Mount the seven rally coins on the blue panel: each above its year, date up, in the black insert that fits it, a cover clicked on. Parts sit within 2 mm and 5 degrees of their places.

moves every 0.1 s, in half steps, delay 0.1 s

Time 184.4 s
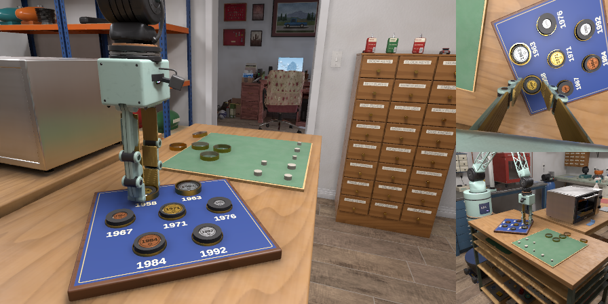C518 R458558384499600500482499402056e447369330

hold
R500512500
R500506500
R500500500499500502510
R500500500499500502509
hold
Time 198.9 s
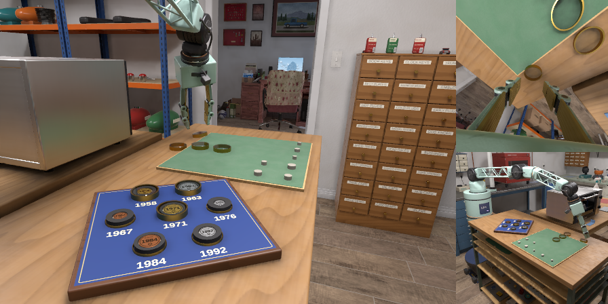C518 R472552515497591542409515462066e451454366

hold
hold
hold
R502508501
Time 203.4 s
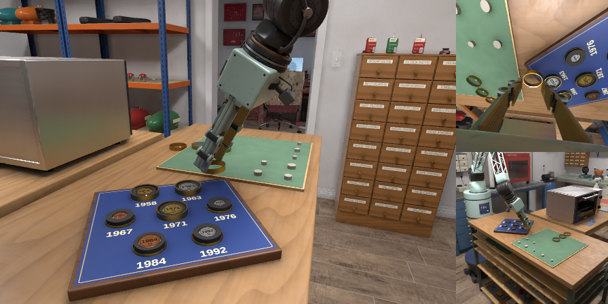C518 R493548397457587524458505409056e493378318

R519510394493476505500
R514514416494480503500
R510514444495486502500
R506512469495492502500
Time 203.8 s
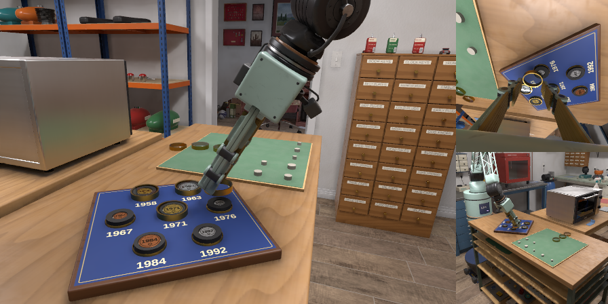C518 R496550378453586517470503405056e499377313

R504510489
hold
R501504503498498499500
hold
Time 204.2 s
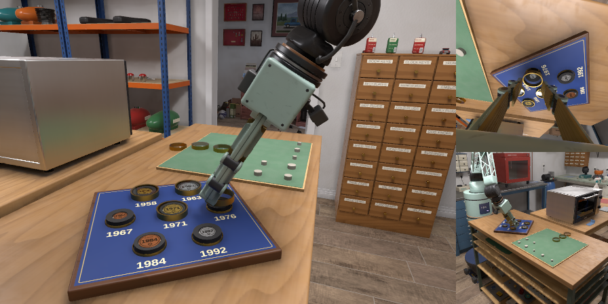C518 R497552374451586513474500404056e500379313

hold
hold
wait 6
R498498499
hold
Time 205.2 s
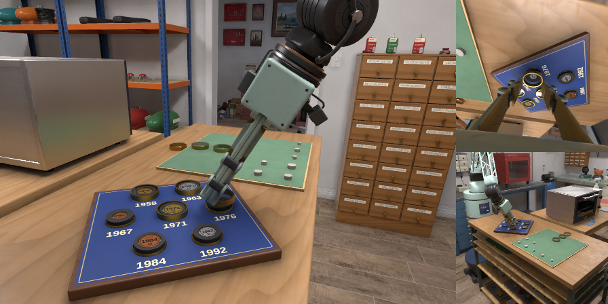C518 R497552374452587513474500403056e500379313

hold
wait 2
R501500498
hold
hold
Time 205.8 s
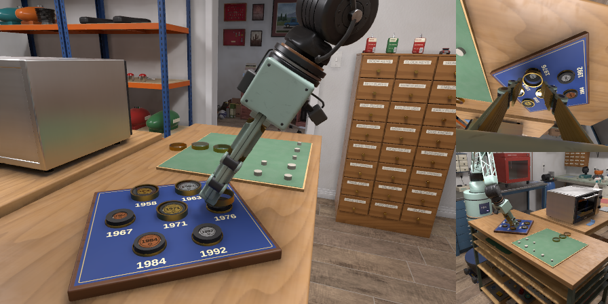C518 R497552373452587513474500403056e500378313

hold
R500506500
R500512500
R500516500
R500514500
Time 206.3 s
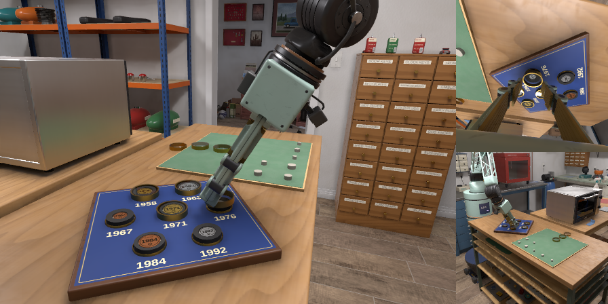C518 R497554374452587513474500403056e501380314

R500512500
R500510500
R500508500
R500508500
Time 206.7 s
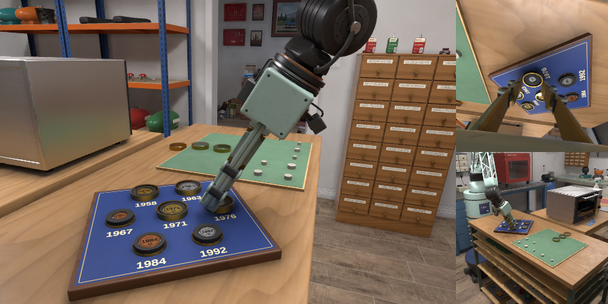C518 R497556374452587513474500403056e501381315

R500510500
R500512500
hold
hold
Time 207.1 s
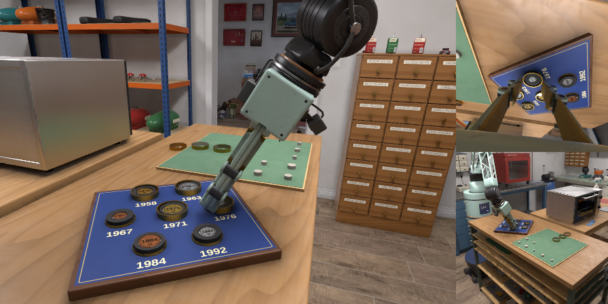C518 R497556374452586513474500403056e501381315

R500514500
R500516500
R500518500
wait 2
R500516500501500498500
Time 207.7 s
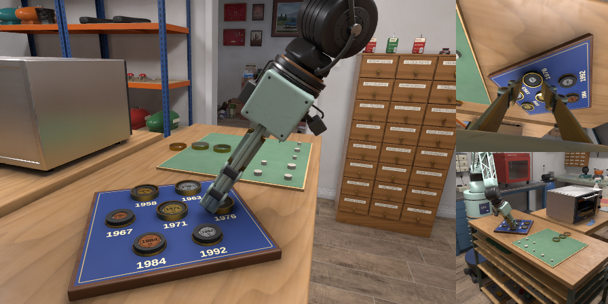C518 R497556374451586513474500403056e502382315

hold
hold
R500508500
R500502500498500499510
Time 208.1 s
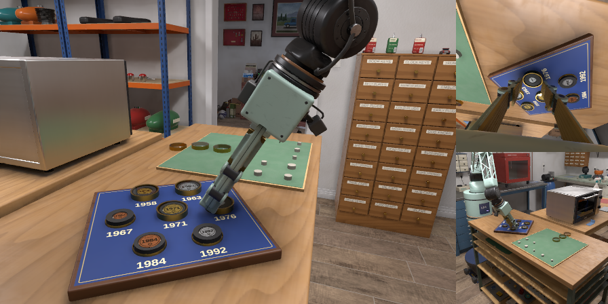C518 R497556373452586514474501403056e502381315

R500500500498500499509
hold
hold
hold
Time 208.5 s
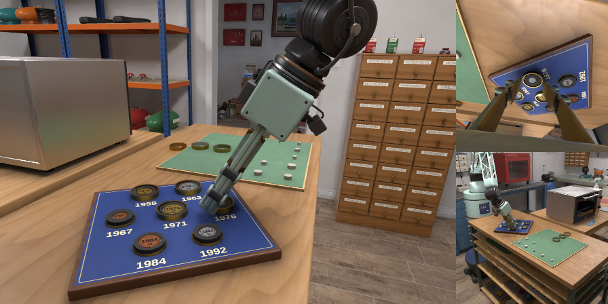C518 R497556373452587513474500403065e501381315

hold
R500492500
R499482502
R500472509
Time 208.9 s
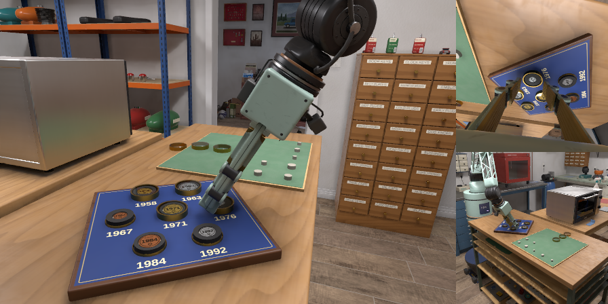C518 R497555374452587513474500403065e501381314

R499468522499500497500
R499472547498498492500
R498478574497498489500
R500490605495498484500
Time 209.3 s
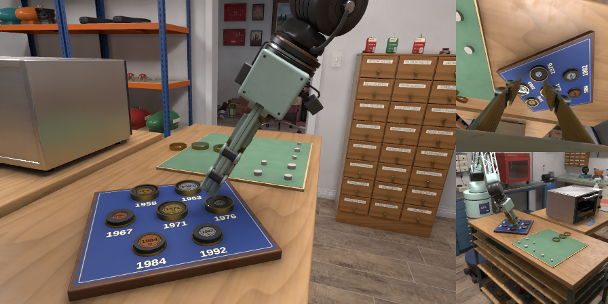C518 R497549382456589511475500403065e495378316

R501498624496498482500
R497500635496496477500
R498504638496498477500
R498502640499498477500
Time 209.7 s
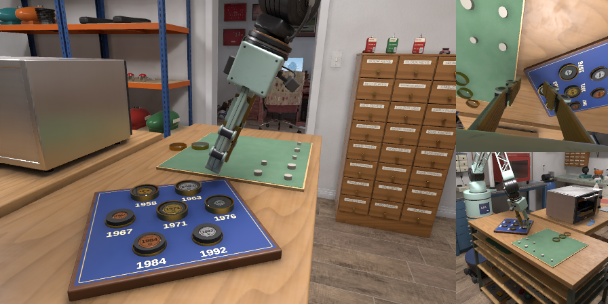C518 R497548405466594506478498403065e487383326

R501502640499498477500
R499502639501498478500
R497504640502498476500
R499506636502498476500
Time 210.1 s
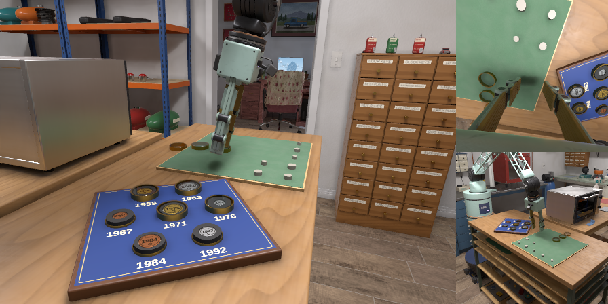C518 R497548433480598502480497402065e477397340

R498508629501498478500
R502512617502498480500
R499516606503498481500
R500516584504498484500
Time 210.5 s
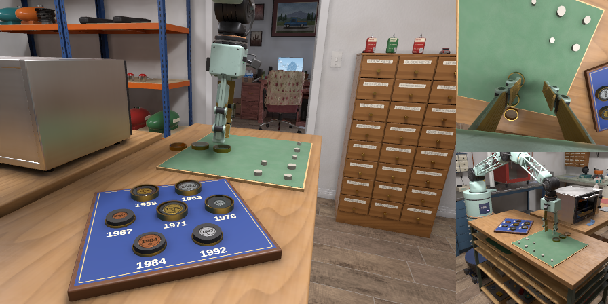C518 R497549458493600498481497402065e469420353

R500516559504498489500
R502514533
R501512514
hold
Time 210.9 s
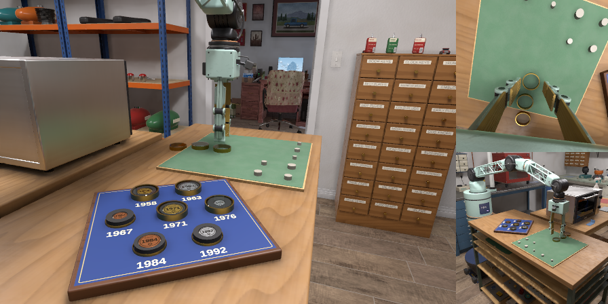C518 R496552469499600499482499402065e465438360

hold
hold
hold
hold
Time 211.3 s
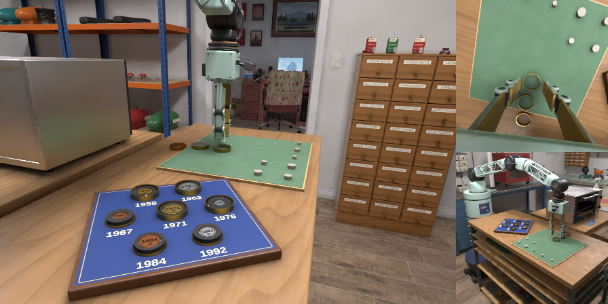C518 R496552469500600500482500402065e464437360

R501510503
R501520503
R502530501
R500528500
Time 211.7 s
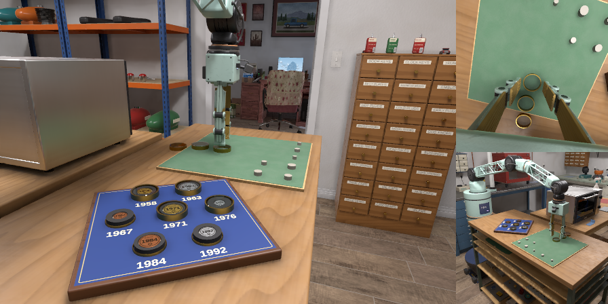C518 R496555469500600500482500402065e465438360

R500524500501500498500
R499522502
R500512500
hold
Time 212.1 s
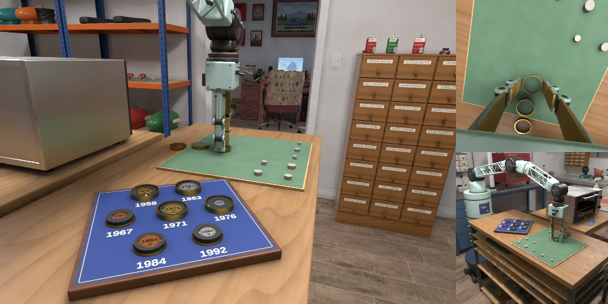C518 R496560469500600500482500402065e464441361

R500500500
hold
R500502500500500500483
hold
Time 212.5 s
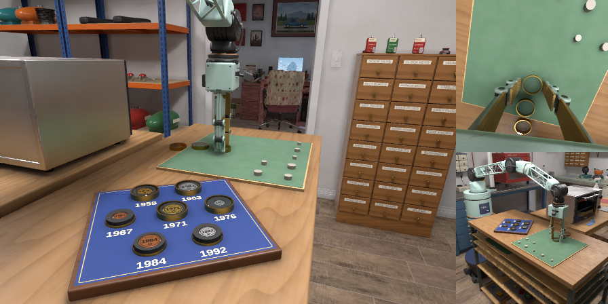C518 R496560469500600500482500402065e465441361

hold
hold
hold
hold
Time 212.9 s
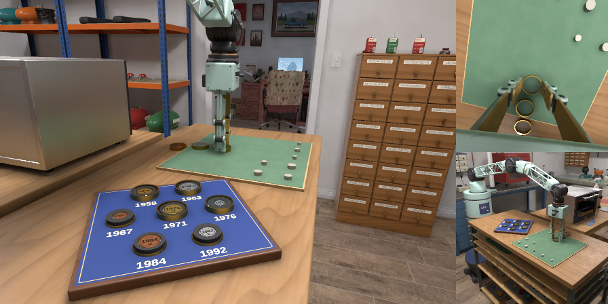C518 R497560469500600500482500402055e465441361

hold
R500500500500500500490
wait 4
R500488500
R498476499
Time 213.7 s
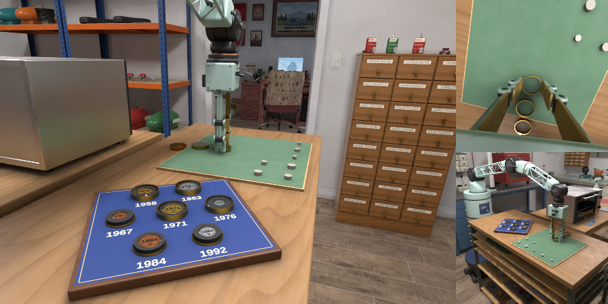C518 R497559469500600500482500402055e465441361

R496458491
R493454480
R484454459
R475466436
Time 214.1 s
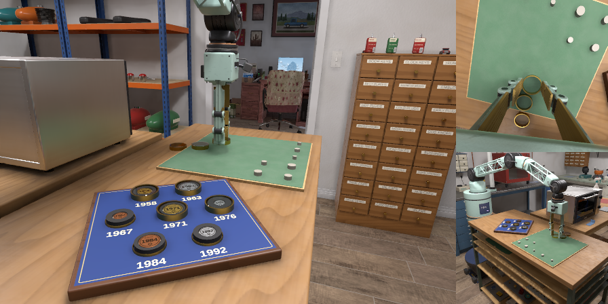C518 R495551465500600501482501402055e463427358

R468480416
R466490408
R461498401
R457500390
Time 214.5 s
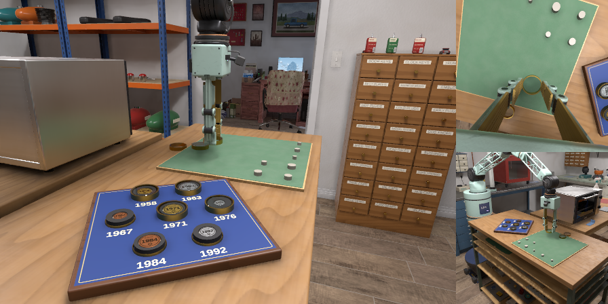C518 R489549450501600502482503402055e461407351

R455498382
R454498379
R453500378
R454500379
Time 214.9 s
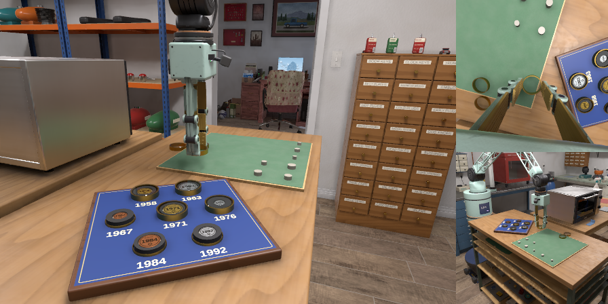C518 R478549422501600503482503402055e455382338

R454498379
R453500381494502503500
R452500380
R453500381
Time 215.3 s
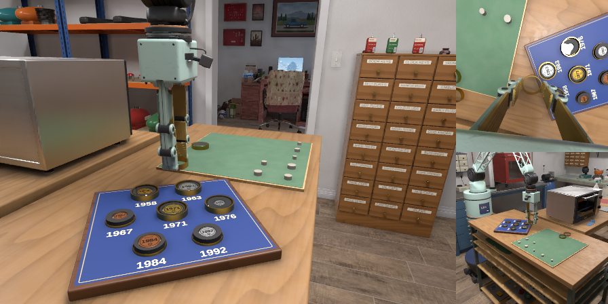C518 R470548400501600503481503402055e452371331

R453502381
R453506381
R457512387
R462514399
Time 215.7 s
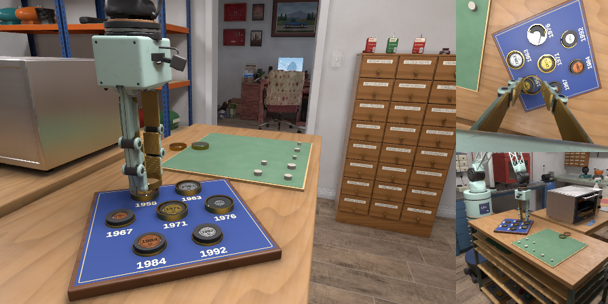C518 R459549373501600503481503402055e447359320

R470518422
R479520447
R489518471
R494514490
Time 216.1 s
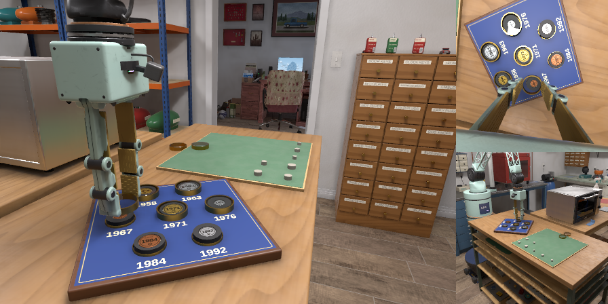C518 R455553360500600501481501402055e445357320

R498508499
hold
hold
hold
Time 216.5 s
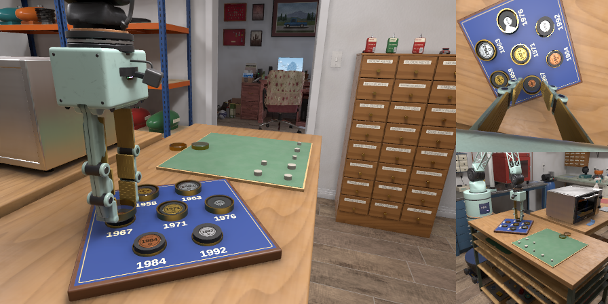C518 R454554360500600500481500402055e446358321

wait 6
R500506500498500499500
R500512500496500500500
R500516500
R500514500
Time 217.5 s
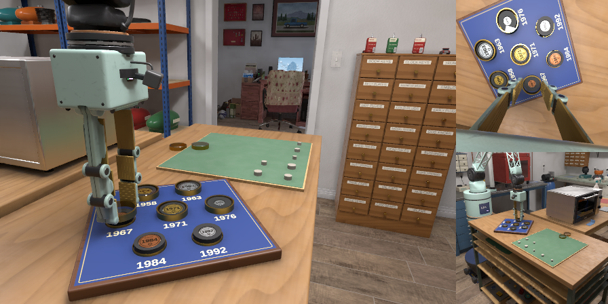C518 R454555360500600499481499402055e446359322

R501512498
R500512500
R500510500
R500512500
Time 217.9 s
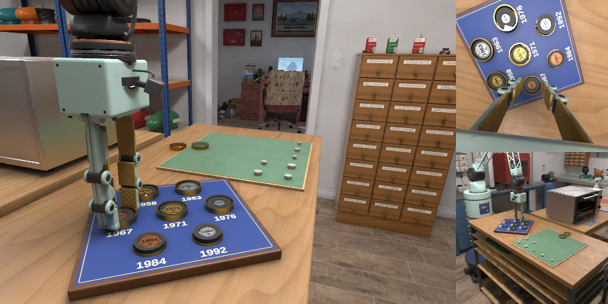C518 R454557360500600498481498402055e446361323

R500516500
R500518500
hold
hold
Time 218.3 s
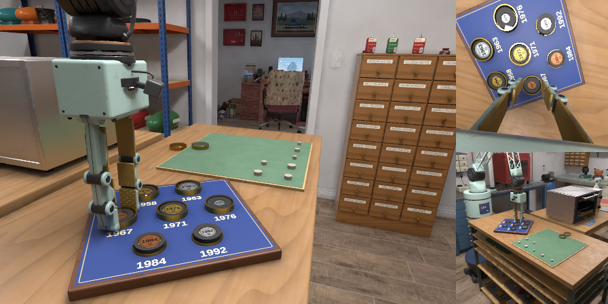C518 R454558360500600499481499402055e446362324

R500508500
R500502500500500500510
R500500500
hold
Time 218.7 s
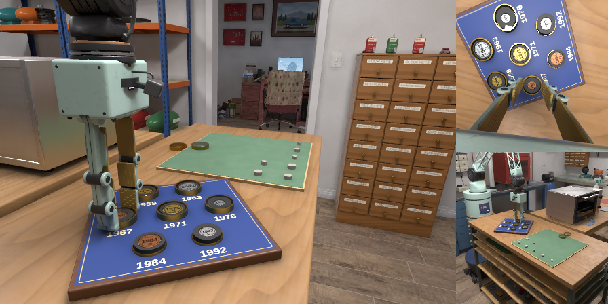C518 R454558360500600499481499402066e446362324

hold
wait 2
R500490500
R501480503
R502468508
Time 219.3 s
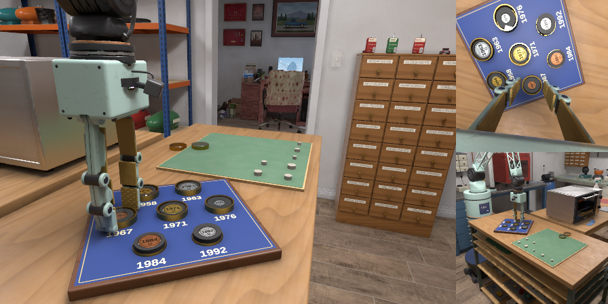C518 R454557360500600499481499402065e446361323

R505464521
R508468543
R514474569
R520488597
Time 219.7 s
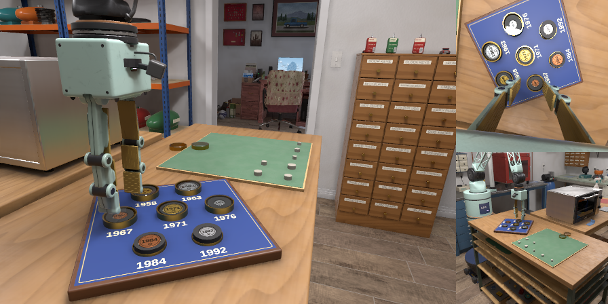C518 R455550364500600499481499402065e445357320

R524496614
R526502624
R527504626
R526502628
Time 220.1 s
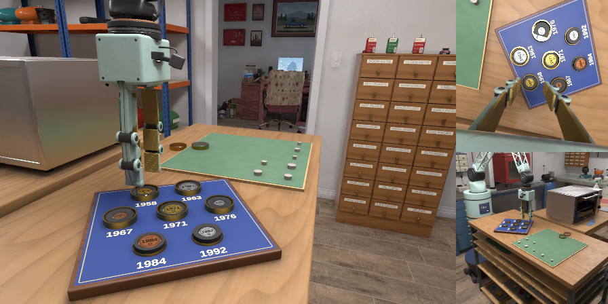C518 R460548386500600497481497402065e446365326

R527502629
R527502629
R527502629
R527504629507500499500
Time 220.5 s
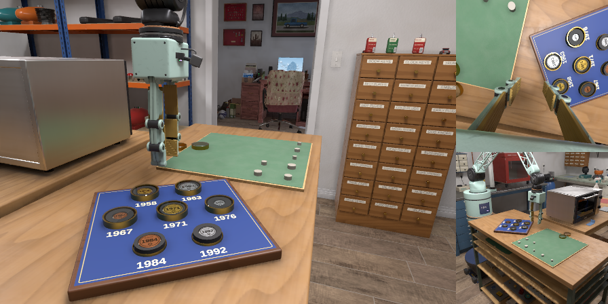C518 R465548412499600496481496402065e448378337

R527504629
R527504629
R527504629
R527506622
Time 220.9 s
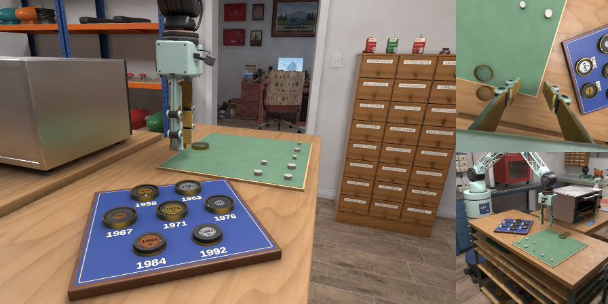C518 R471548442499600496481496402065e451401350

R525508616508500498500
R523512604
R519514590
R517516578
